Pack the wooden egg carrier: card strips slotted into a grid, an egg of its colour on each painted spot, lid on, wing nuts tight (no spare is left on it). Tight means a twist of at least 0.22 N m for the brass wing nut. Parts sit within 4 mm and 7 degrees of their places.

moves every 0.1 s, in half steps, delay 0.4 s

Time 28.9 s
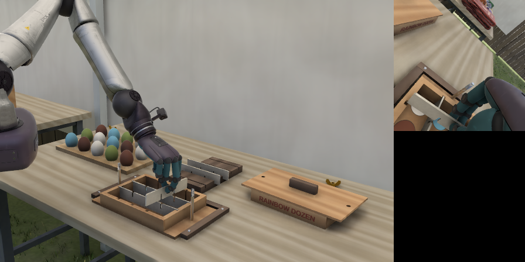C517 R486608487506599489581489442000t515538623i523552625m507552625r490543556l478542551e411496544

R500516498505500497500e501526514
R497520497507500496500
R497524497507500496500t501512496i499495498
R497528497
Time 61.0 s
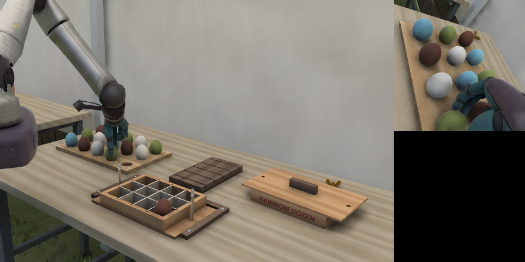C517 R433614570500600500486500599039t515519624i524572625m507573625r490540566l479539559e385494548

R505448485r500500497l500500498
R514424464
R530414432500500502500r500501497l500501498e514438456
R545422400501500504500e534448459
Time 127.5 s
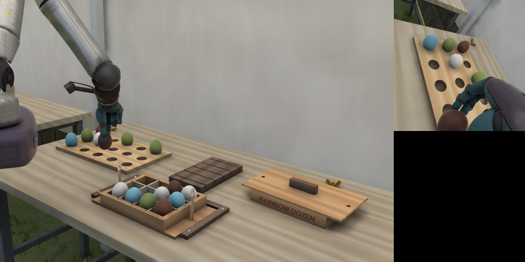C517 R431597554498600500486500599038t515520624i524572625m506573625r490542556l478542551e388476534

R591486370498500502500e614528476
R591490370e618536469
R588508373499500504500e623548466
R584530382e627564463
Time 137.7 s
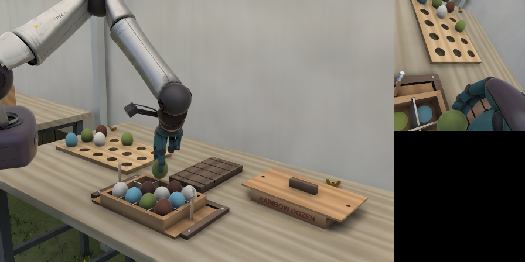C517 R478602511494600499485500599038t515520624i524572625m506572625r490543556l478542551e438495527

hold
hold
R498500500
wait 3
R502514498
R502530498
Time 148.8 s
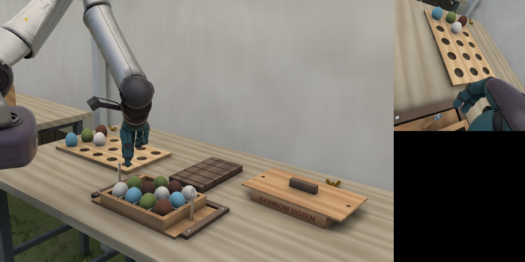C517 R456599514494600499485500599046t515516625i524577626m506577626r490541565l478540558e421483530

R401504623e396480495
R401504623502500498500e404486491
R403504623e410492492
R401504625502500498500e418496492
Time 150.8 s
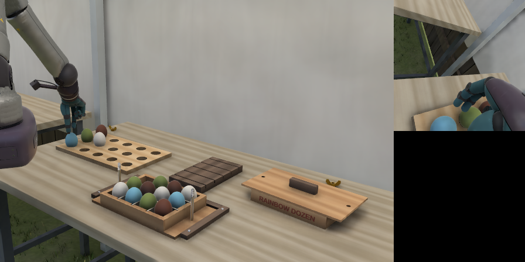C517 R389605601500600499486501599050t515514625i524579626m506580626r490540566l479539560e363482536

R502498498
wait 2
R502516498
R502532498e485532522
R502544498
R500542498t500506500i500495500m500495500
R500530498
R500516498i500494500m500495500
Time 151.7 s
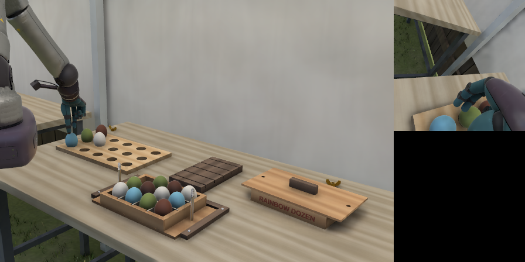C517 R390606601500600500486500599050t515514625i524579626m506580626r490540566l479539560e363482536

R500506498t500505500i500493500m500494500
Rt500499500i500494500m500495500
Ri500499500m500494500
Rt501505499i499497499m500499499l500500499
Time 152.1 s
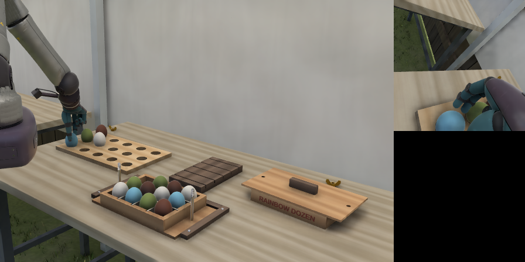C517 R390612601500600499486501599046t515517625i524577626m506578626r490540566l479539560e361489540

Rt501511498i499496498m500498498r500501498l500501498
Rt501515497i499493498m500496498r500500497l501500497
Rt501511498i499494499m500496499r500500497l501500497
R500496498r500500497l501500497
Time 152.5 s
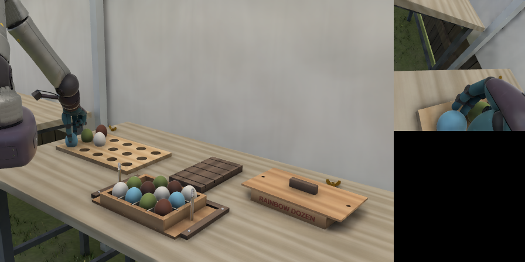C517 R390613601500600500486500599040t515517625i524572626m506572626r490540566l479539560e360489541

R502488498i499493499r500500497
R501476496m500495499r500500497l500500498
R514460482t501511499r500500497l500500498
R536448459500500502500l500500498
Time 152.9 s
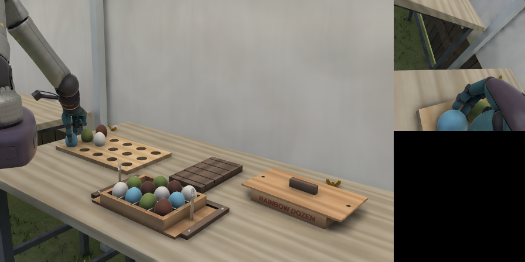C517 R390614601500600499486501599038t515520624i524572625m506573625r490540564l479539558e360489541

R563450432t501512498r500501497l500501498
R584462409l500501498
R595478394498498502500
R602488389499498504500
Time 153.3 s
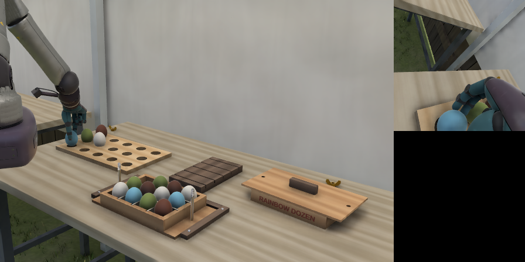C517 R390611601500600500486500599038t515520624i524572626m506573625r490540560l479539555e361487539

R603492386r499501499l500501499
R605492386e570500511
R603492386500500502500e574506512
R603494384498500502500t500512498r500502499l500501500e581510512
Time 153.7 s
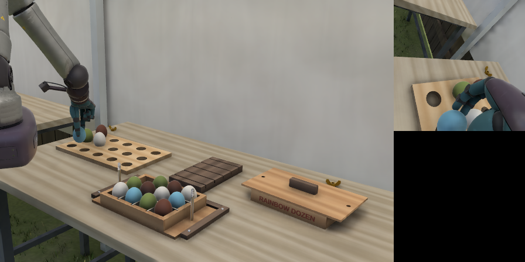C517 R403604587499600500486500599038t515520624i524572626m506572625r490541557l479540552e368479535

R603494384e591514510
R603494384498502502500e598518506
R603492386499502504500e603522503
R603492386e606526498
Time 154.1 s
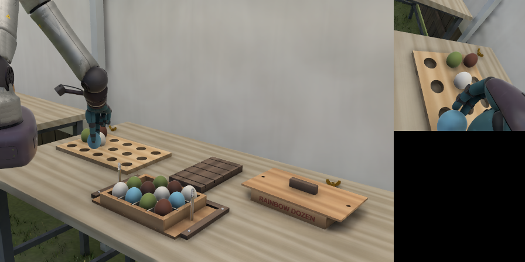C517 R421602568498600500485500599038t515520624i524572626m506572625r490541556l478541551e381479537

R603492386e611530491
R603494384498500502500e612532487
R603496384e614536478
R599498387e613540472
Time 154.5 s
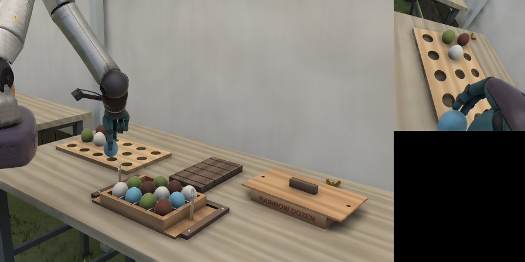C517 R438602549496600499485500599037t514520624i524572626m506573625r490543556l478542551e397481538

R586506402500500502500e600542473
R563518426
R539522454
hold
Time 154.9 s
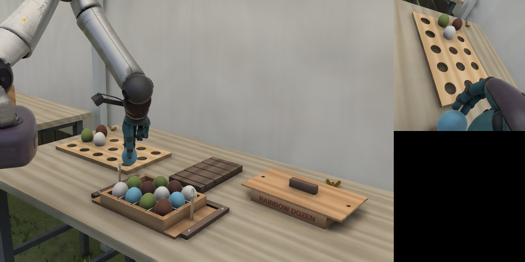C517 R454601533495600499486500599037t514520624i524572626m506573625r490543556l478542551e416486536

hold
hold
hold
hold
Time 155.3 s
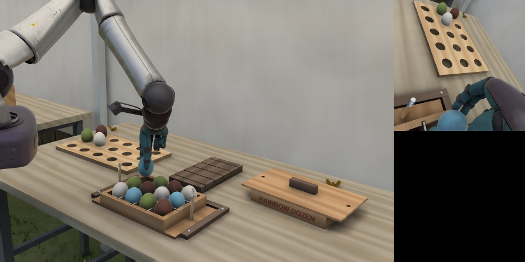C517 R468603517493600499486500599037t514520624i524572626m506573625r490543556l478542551e431493532

hold
R498498498t502512498
hold
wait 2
R497516497
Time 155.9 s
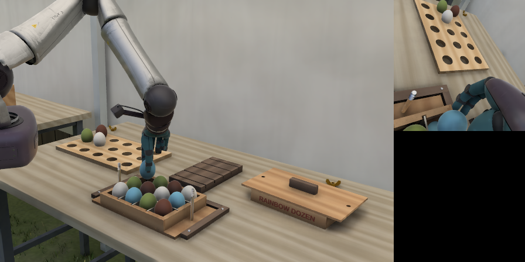C517 R469604516494600499486500599037t514520624i524572626m506573625r490543556l478542551e432494532

R497532497
R499544496
R499544496e520536508
R499532496500500500500
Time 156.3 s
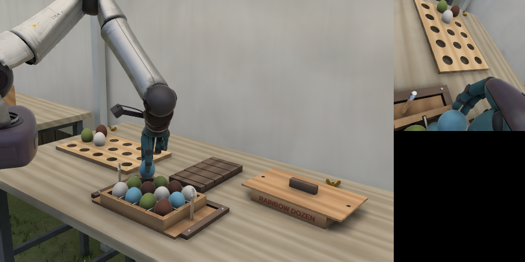C517 R469604516494600499486500599038t515520624i524572626m506572625r490543556l478542551e432494532

R497518497t501509499i500495499m500496499
Rt500503500i500498500m500499500
R500500498t500499500i500501500m500501500
Rt500497500i500503500m500503500
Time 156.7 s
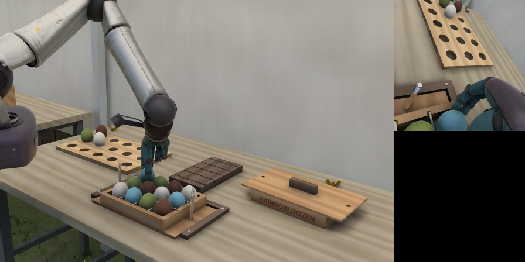C517 R469611516493600499486500599038t515520624i524572626m506572625r490543556l478542551e435498532

Rt500496500i500504500m500504500
hold
Rt500499500i500503500r500499502l500499501
Rr500498506l501498505
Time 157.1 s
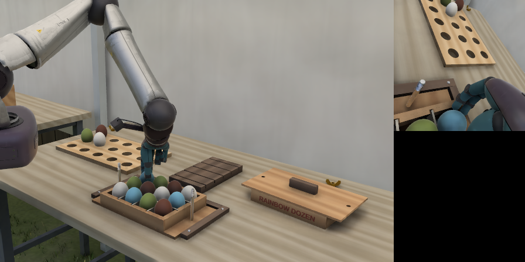C517 R469612516493600499485500599039t515519625i524573626m506573626r490543556l478542551e436500533

Rr500499505l500499503
R500486498r500499503l501498505
R502464498500504500500r500498504l500500503
R519442496501512496500
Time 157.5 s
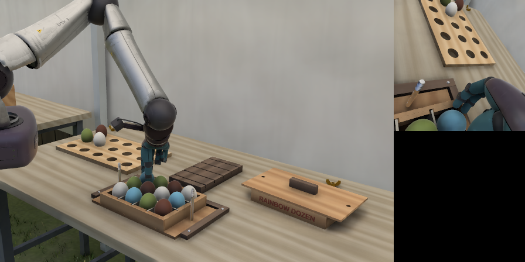C517 R469612516493600499485500599047t515515625i524577626m506577626r490542557l478542552e436500533

R554430492500522490500r500499503l500500502e480458486
R592438489501530485500t500506500i500494500m500494500r500501503l501499502e496472484
R624458486500534484500r500501502e517496484
R642478486500536482500i500494500m500494500e535516482
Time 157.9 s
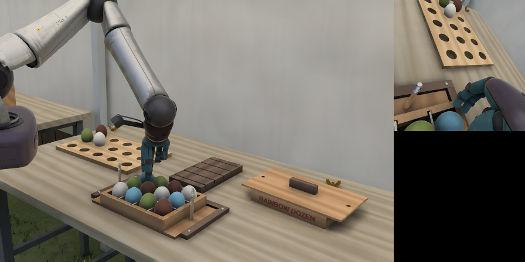C517 R469610516493600499486500599047t515516625i524578626m506577626r490541562l478540557e435498532

R652492484498534482500t500505500i500496500m500497500e545532482
R655498485498534482500t500504499i499497499m500498499r500500499e547538483
R655500485498534484500t500502500i500498500m500499500r499500500e549544483
R655502485498534482500t500501500r499500500e551548480
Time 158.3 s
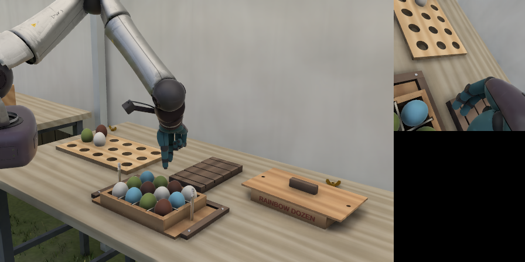C517 R485600514501600499504501600037t515520625i524573626m506572626r490540566l479539559e434493530

R655502485496534482500r500500501e549552481
R655504487494532483500e548556479
R655502487494534483500e550560476
R655502489494534483500e550566474
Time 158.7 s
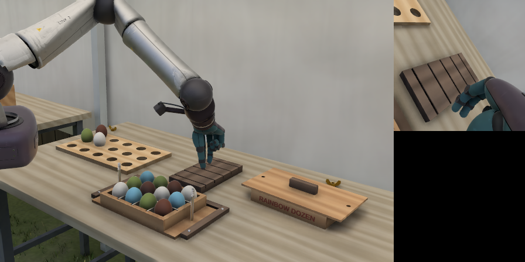C517 R512599512510599497524501597030t515524624i524569625m506569625r490540566l479539559e441499527

R657502487494534483500e550572468
R655504487492532483500e553582461
R653506488491532486500e552590451
R631514491493530485500e547588452
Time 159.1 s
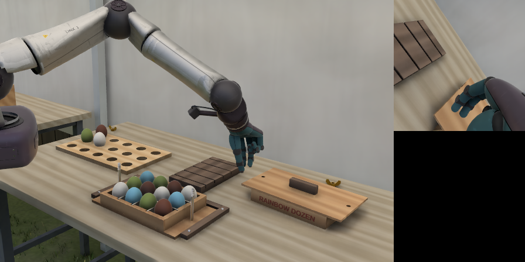C517 R539600510518598491542501591030t515524625i524569626m506569626r490540566l479539559e450508523

R599522494493526487500
R561524496496518491500
R529516500
R510508498499504496500
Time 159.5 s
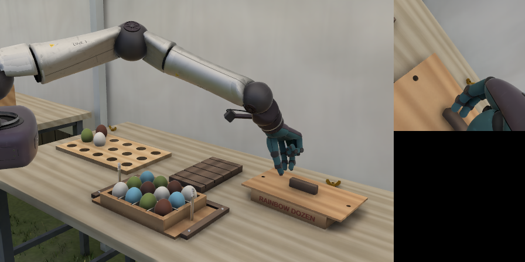C517 R565600507523596482558501581030t515524625i524569626m506569626r490540566l479539559e459521517

hold
hold
R498500500
R498502500
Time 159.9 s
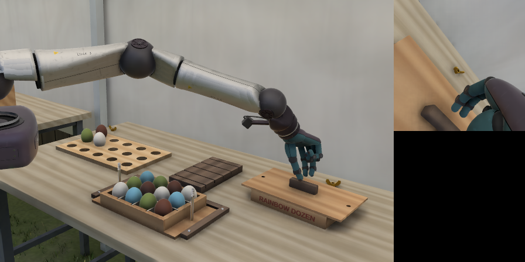C517 R576604507524594478566501575030t515524625i524569626m506569626r490540566l479539559e463531511

R498514500
R498526498t500505500i500494500m500494500
R497536497
R498536498t500505500i500493500m500494500
R498524498t500505500i500493500m500494500
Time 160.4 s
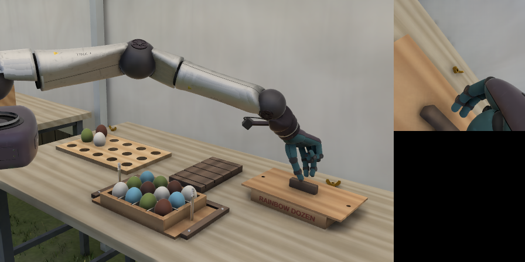C517 R576604507525594477567500575030t515524625i524569626m506569626r490540566l479539559e463531511

Rt500504500i500493500m500494500
R498502498t499500500m500494500
Rt500505499i499496499m500498499r500500499
Rt501514496i498493497m500496497r500500497l500500498
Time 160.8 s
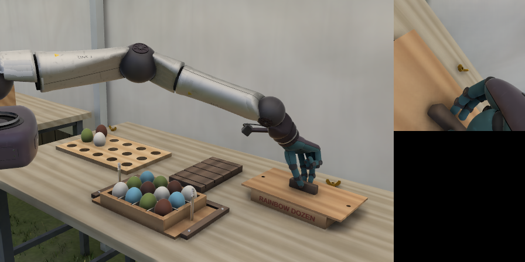C517 R576609507525594477567500575020t515529625i524563626m506564626r490540566l479539559e464534510

Rt502522493i498491496m500493496
Rt503523492i498490496m500492496r500500497l501500497
R498496498i498489496m499491496r500500497
R498488498r500500497l501501497
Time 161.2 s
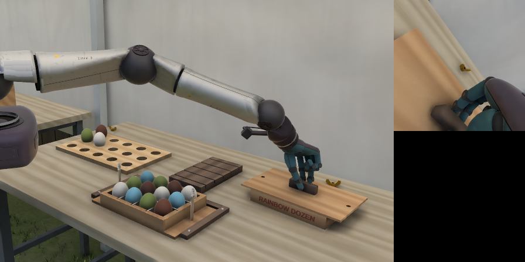C517 R576611507525594477567500575015t515529625i524559626m506559626r490540566l479539559e464535510

R498474498r500500497
R483448498r500500497l500500498
R458422495500498500500r500501497l500500498e471436542
R420408492e447406565
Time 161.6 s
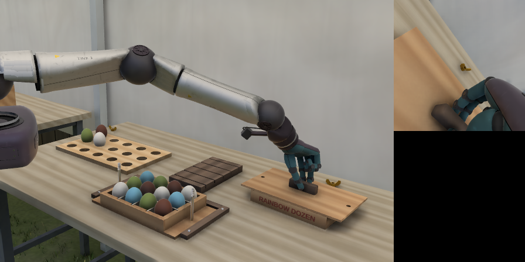C517 R576611507525594477567500575013t515531624i524559626m507559625r490540563l479539556e464535510

R386414485500496500500e431392573
R359432483r500501498l500501498e418386570
R344450480498496500500e411392561
R337460480e409402552
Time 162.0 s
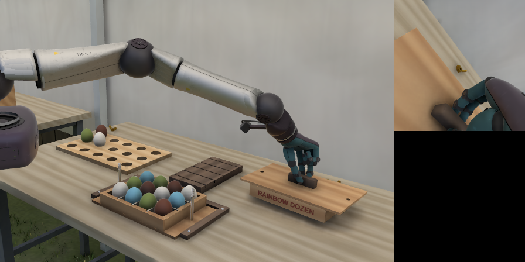C517 R575606506525594477567500575013t515531624i524559626m506559625r490540560l479540554e462529513

R335466480498496502500r499501499l500501499e409408541
R335466478500496502500e409414531
R335468478500496502500e407418523
R337468478e403422516
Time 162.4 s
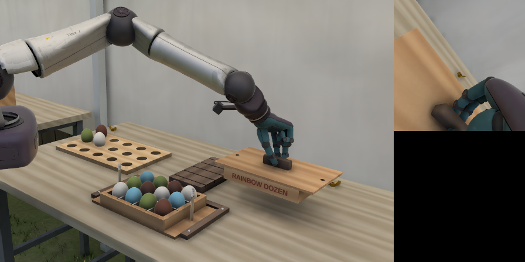C517 R556593504527594478565499576013t515531624i524559626m506559625r490541557l479540552e449510525

R337468478500496502500e401424508
R337470478e400428500
R335476478498496502500
R339496479498496502500
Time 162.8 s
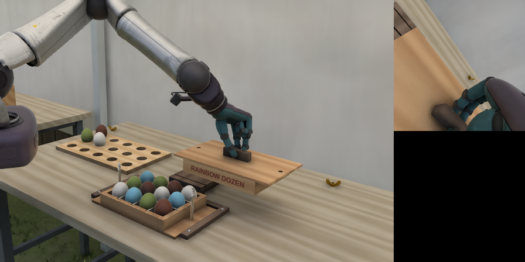C517 R526587501527594478563500577013t515531624i524559626m506559625r490542556l478542551e433495531

R350522479500496502500
R381546482500496502500
R423558487
R461552490
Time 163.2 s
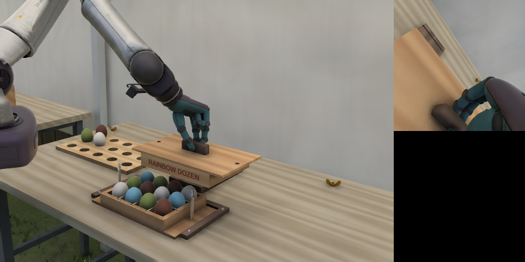C517 R498582498528594479562500579013t515531624i524559626m506559625r490542556l478542551e416482532

R484532493
hold
hold
hold
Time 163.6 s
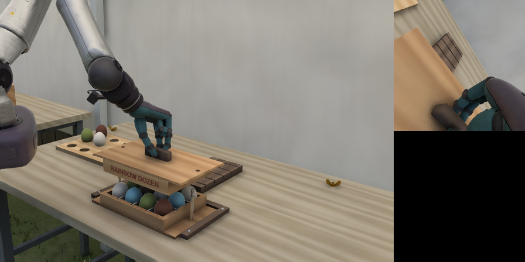C517 R478586495528594480560500580013t515531624i524559626m506559625r490542556l478542551e409480533

hold
R502508498502498500500
R502518500
R502524500
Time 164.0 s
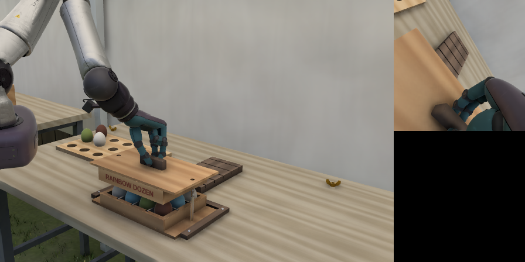C517 R475592495527594479560500580013t515531624i524559626m506559625r490542556l478542551e412483535

R500524500
R500522498502500500500
R497524497
R500526498
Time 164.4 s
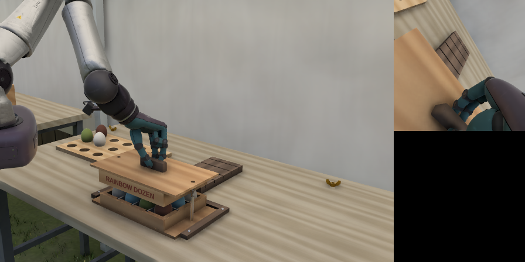C517 R476594495527594480559500581013t515532624i524559626m506559625r490542556l478542551e414484535

R498528498
R497520497
R497510497
hold
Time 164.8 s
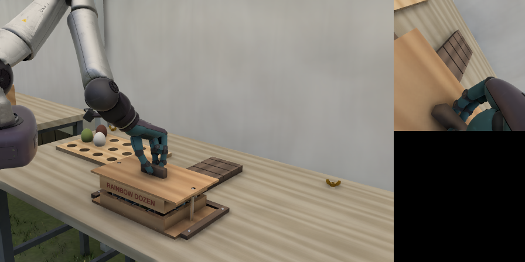C517 R476598495528594481559499581013t515531624i524559626m506559625r490542556l478542551e418489537

hold
Rt501516495i498491497m500493497r500501500
R500498498t500505499i499497499m500498499
R500496498t500499500i500501500m500501500r500499500
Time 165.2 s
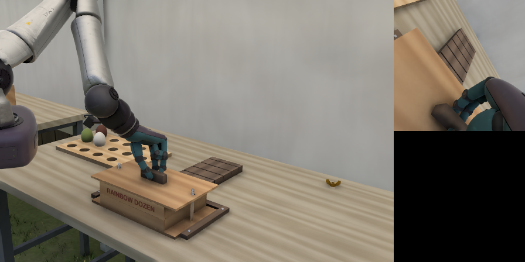C517 R476602495528594481559499581013t515532624i524559626m506559625r490542556l478542551e421493538

R500492498t500497500i500503500m500503500r500499500
R498472500t500495500i500505500m500505500
R495452507500500502500t500492500i500511500m500509500r500499504l501498502
R484440538503500503500t500495500i500508500m500507500l501498505
R471444572505500505500t500499500i500503500m500503500r500499507
R459466608506500507500t500502500
R452488630506500507500r500500504l500500503
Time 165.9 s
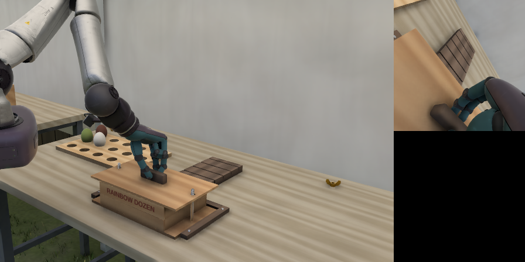C517 R476600495527594481559499581019t515528625i524562626m506562625r490542556l478542551e420491538

R446508642504500507500r500500502l500500503
R445516646504500507500r500500502
R443520646506500507500r500500502l500500502
R443520646506500507500
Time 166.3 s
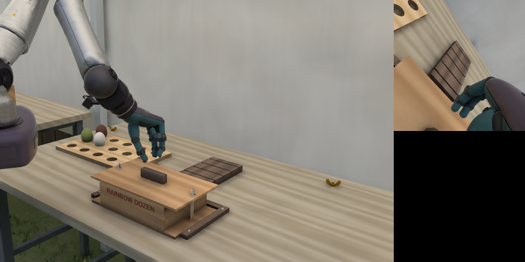C517 R472591505525595483559499581030t515524625i524569626m506569625r490540563l479540555e403479535

R443520646506500507500
R443520646506500507500
R445520646506500507500e466506502
R445520646506500507500e480508503
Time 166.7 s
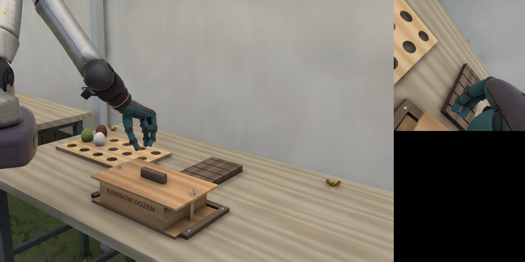C517 R463594530521597485559500581028t515525625i524568626m506568625r490540565l478540558e385477536

R446520648506500507500e493508506
R444520648506500507500e505512511
R443520646505500505500e516514515
R445520646505500505500
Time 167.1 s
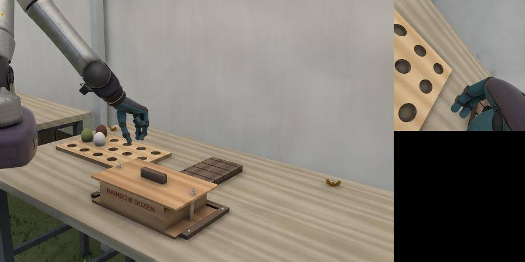C517 R453597555517598488559500581028t515525625i524568626m506568625r490540566l478539559e375479536

R445520646506500507500
R445520646506500507500
R445518646508500506500
R445518646508500506500e541548538
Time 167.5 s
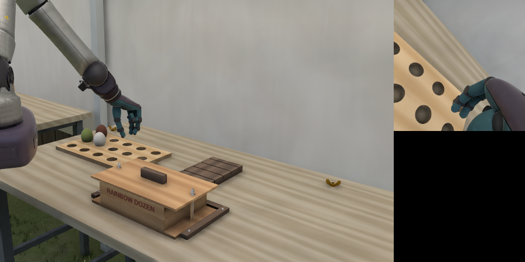C517 R444601581513599490559500580028t515525625i524568626m506568625r490540566l478539559e375480537

R445518646508500506500e540560542
R445520646506500507500e537572547
R445520646506500507500e544582547
R445520646506500507500e544596547
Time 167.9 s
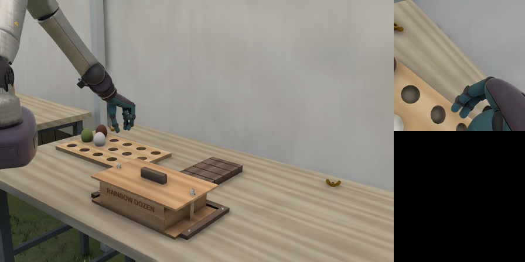C517 R435605606509599493559500580028t515525625i524568626m506568625r490540566l478539559e383484541

R447520643506500507500e535612547
R449522637508500506500e523626546
R459526608506500507500e517620537
R472528574505500505500e514602526
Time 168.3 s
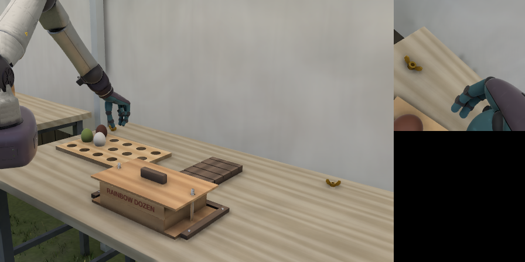C517 R425609632505600495559500580028t515525625i524568626m506568625r490540566l478539559e390495549

R487520540e509568514
hold
hold
hold
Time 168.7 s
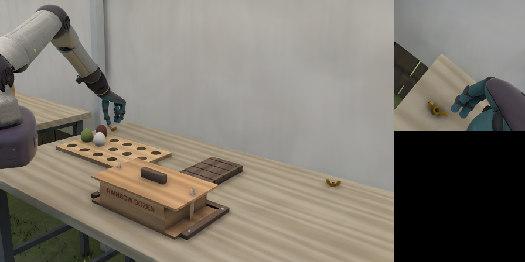C517 R416613655501600498559501580028t515525625i524568626m506568625r490540566l478539559e395515556

hold
R499512496
R499524496t500506500i500493500m500495500
R501534496
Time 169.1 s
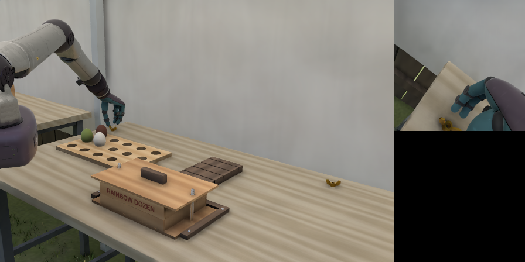C517 R415616661500600499559501580028t515525625i524568626m506568625r490540566l478539559e397522558

R502534498t500506500i500492499m500495500
R500524498502502500500t500506500i500492499m500495500
Rt500505500i500493500m500495500
Rt500505500m500495500
